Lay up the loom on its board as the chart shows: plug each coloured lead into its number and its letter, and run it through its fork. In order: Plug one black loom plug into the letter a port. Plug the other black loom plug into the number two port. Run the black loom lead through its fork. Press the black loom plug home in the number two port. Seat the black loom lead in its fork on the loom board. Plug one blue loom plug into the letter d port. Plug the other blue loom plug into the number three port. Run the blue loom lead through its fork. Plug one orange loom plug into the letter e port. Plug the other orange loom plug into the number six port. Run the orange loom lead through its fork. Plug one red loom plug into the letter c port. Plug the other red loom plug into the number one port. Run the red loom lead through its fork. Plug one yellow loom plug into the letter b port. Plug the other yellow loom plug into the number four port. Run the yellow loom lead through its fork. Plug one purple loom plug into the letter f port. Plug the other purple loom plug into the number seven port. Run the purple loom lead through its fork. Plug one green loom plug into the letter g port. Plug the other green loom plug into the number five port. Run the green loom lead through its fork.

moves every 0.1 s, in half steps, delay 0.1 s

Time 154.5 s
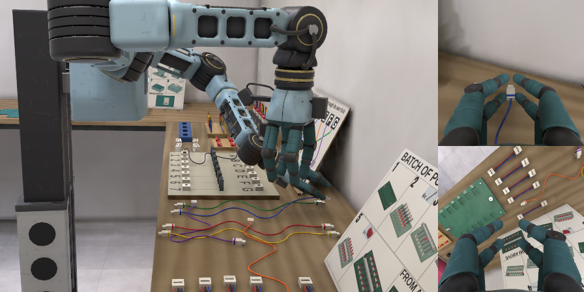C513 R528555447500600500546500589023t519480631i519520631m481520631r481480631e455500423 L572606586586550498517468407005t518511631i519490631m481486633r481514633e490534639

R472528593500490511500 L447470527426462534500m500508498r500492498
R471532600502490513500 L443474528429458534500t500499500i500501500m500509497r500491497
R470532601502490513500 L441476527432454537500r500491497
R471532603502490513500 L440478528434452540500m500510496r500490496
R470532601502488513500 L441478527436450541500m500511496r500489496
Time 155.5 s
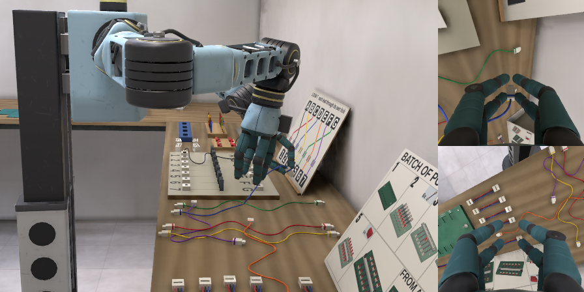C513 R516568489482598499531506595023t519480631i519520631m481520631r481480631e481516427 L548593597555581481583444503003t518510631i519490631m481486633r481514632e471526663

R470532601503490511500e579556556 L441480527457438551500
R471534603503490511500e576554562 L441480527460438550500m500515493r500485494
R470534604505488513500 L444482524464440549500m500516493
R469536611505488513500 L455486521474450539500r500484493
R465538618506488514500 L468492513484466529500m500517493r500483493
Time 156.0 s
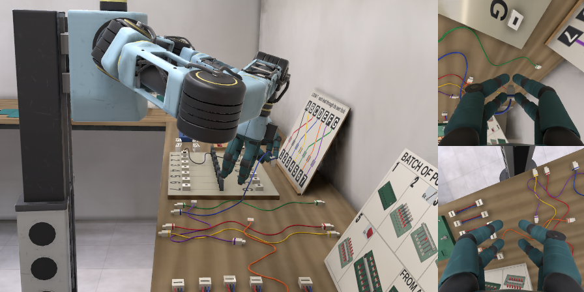C513 R510575511473596499523507597023t519480631i519520631m481520631r481480631e499529440 L535589603535590474582485556003t518510631i519490631m481486632r481513632e462523669

R462542627505488515500 L482498507492482517500m500518492
R462544632506488517500 Lr500482492
R461544637507488515500 Lm500519492
R459544638507488515500 Lm500519491r500481492
R459544638509488514500 Lm500520491r500481491
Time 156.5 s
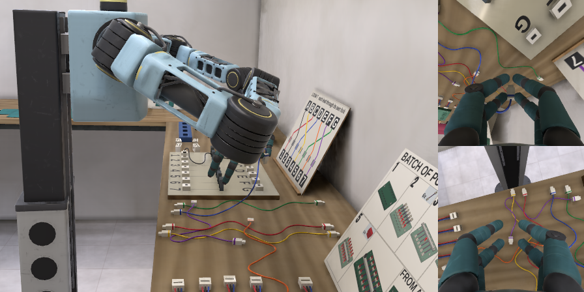C513 R502584539461592498512507599023t519480631i519520631m481520631r481480631e512543465 L531588605527592472573500569003t518510631i519490631m481487632r481513632e460522670

R459546638510488515500 Lr500480491
R461546637510488515500 Lm500521490
R465550630510488518500 Lr500479490
R471562603509490522500 Lm500522490
R482572571508494527500 Lm500523489r500478490
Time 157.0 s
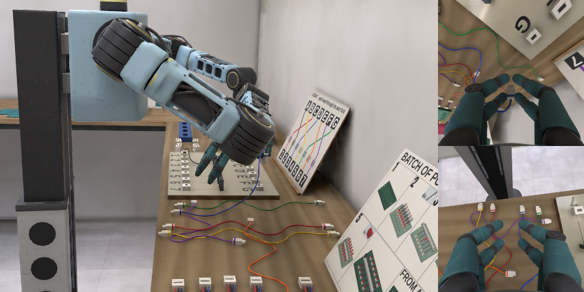C513 R493593569449586498501503600023t519480631i519520631m481520631r481480631e513551495 L531588605527592472573500568003t518510631i519490631m481487632r481513632e460522670

R491572536505498527500 L497500497r500477489
R499562510503500523500 Lm500524488
R503542497503502514500
Lm500525488r500476488
Lm500525487
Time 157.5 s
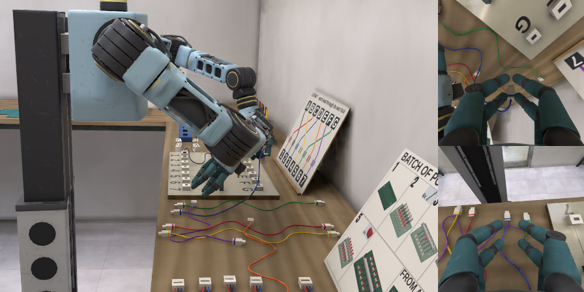C513 R490606578434575498498501600023t519480631i519520631m481520631r481480631e507555506 L531588605527592472573500568003t518510631i519490631m481487632r481513632e460522670

Lm500526487r500475488
Lr500474487
Lm500526486
Lm500527486
Lr500473486
R500502497 L498500496m500528485
Lr500472486
Lm500529485r500472485
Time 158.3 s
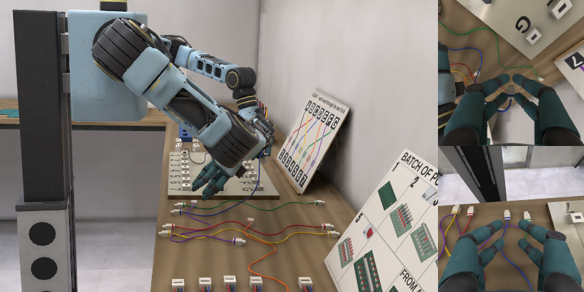C513 R491607578434575499498500600023t519480631i519520631m481520631r481480631e507556506 L531588605527592472573500568003t518510631i519490631m481487632r481513632e460522670

Lm500529484r500471485
Lm500530484
Lm500530483r500470484
R494502497502502504500
R487506496502504510500 L499502499m500531483r500469483
R473514494502508518500 Lm500531482
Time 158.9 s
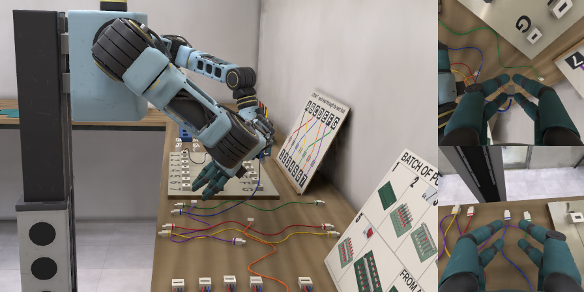C513 R490607578433574500499500600023t519480631i519520631m481520631r481480631e507556506 L531588604527592472573500568003t518510631i519490631m481487632r481513632e460522670

R456522491502512530500e481524488 Lm500532482
R447528488502514538500 Lr500468482
R443532487502514544500 Lm500533481
R449534490502514538500 Lr500467481
R460536492502510527500
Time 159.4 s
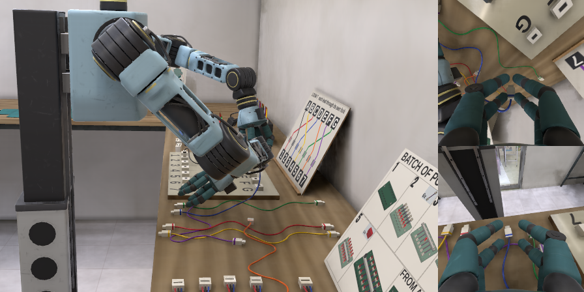C513 R480612576417555507508499600023t519480631i519520631m481520631r481480631e502561503 L531588604527592472573500568003t518510631i519490631m481487632r481513632e460522670

R474534495500506514500 Lm500534480
R484528496500502506500 Lr500466480
R493518499 Lm500534479
R496510499 Lm500535479
Lr500465479
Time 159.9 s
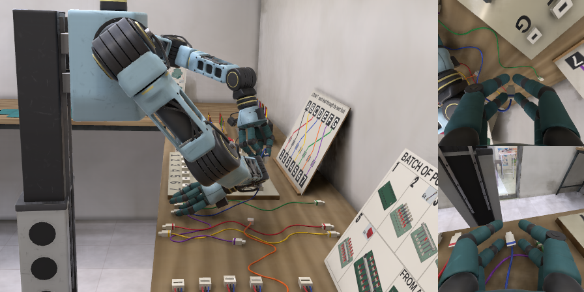C513 R476617576412547510512500599023t519480631i519520631m481520631r481480631e497565503 L531588604527592472573500568003t518510631i519490631m481487632r481513632e460522670

Lm500535478
Lm500536478r500464478
hold
Rt500504500i500496500m500495500r500506499 Lm500536477r500464477
Lm500537477r500463477
Rt500504500i500496500m500495500r500506499
Rt500504500i500496500m500495500r500505500 Lm500537476
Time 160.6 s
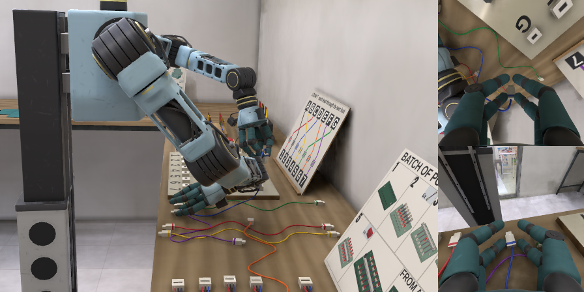C513 R476617576412547510512500599018t519483631i519517631m481517631r481484631e497565503 L531588604527592472573500568003t518510631i519490631m481487632r481513632e460522670

Rt500504500i500496500m500500499r500499500 Lr500463476
Rt500504500i500496500m500500499r500499500
Rt500504500i500496500
Rt500504500i500496500
Rt500504500i500496500m500501500 Lm500537475
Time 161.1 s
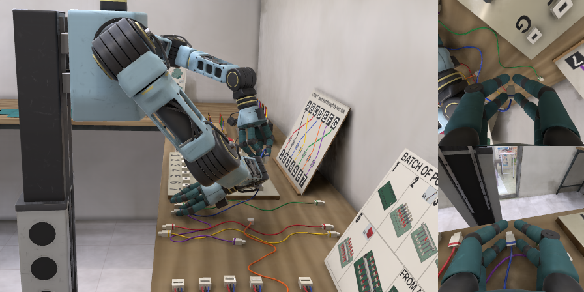C513 R476617576412547510512500599007t519489631i519512631m481516631r481484631e497565503 L531588604527592472573500568003t518510631i519490631m481487632r481513632e460522670

Rt500504500i500496500
Rt500504500i500496500 Lr500463475
Rt500500501i500499500r500502500
Rt500506497i500490495m500489497r500512496
Rt500503500i500496500m500496501r500505500
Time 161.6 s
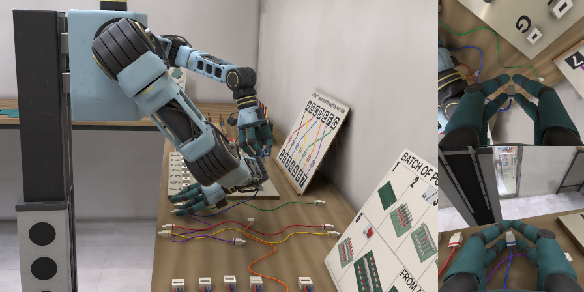C513 R476617576412547510512500599000t519493631i519508631m481517631r481484631e497565503 L531588604527592472573500568003t518510631i519490631m481487632r481513632e460522670

Rt500501500i500498500m500499500r500501500
Rt500503498i500496498m500497498r500504498
Rt500503498i500495497
hold
Rt500503499
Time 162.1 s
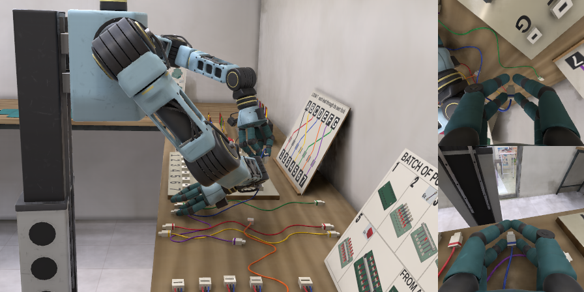C513 R476617576412547510512500599000t519494631i519507631m481516631r481487631e497565503 L531588604527592472573500568003t518510631i519490631m481487632r481513632e460522670

hold
R499494499503500497500i500496498m500496499r500504499
R497480497507500490500t500500499i500499499m500495500
R497456494514498480500t500497500i500502500r500503500 L499500499500498500500
R497432492521496470500t500496500i500503500m500494500 L500500500
R507422487526494461500m500494500r500505500 L507498504500488503500
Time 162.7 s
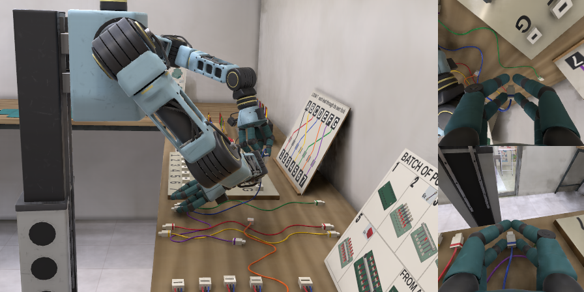C513 R476614576415552512511496599000t519493631i519508631m481515631r481486631e498565499 L531588604527592472573500569003t518510631i519490631m481487632r481513632e460522670

R526430478527492454500m500493499 L519496509503476506500
R549444469529490450500m500493499r500507499 L530494515503460508500e528490488
R567458462527488448500m500492498r500508498e532460434 L540494519504450510500
R577466457524486449500m500492498r500509497 L546492522504442510500
R581470456523484447500m500491497 L546492524506440508500
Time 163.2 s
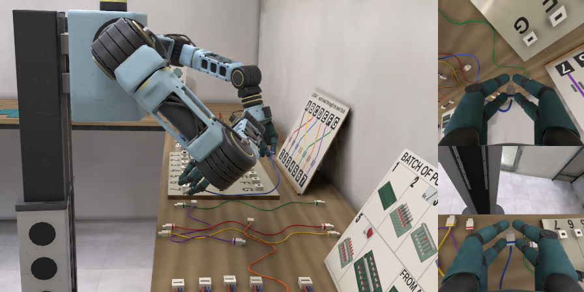C513 R484600571437575521500473596004t519490631i519510631m481514633r481485633e505560484 L536587607527594479557502582003t518510631i519490631m481487632r481513632e464521668

R582472457520484447500m500490497r500510496 L547492526506438506500
R582474457519482446500r500511496 L547490526504438504500
R581474458514482444500m500489496r500512495 L547490526504438501500
R581472458513480443500r500512495 L547490523503438500500
R580472457510480443500m500488495r500513495 L547492523504438498500
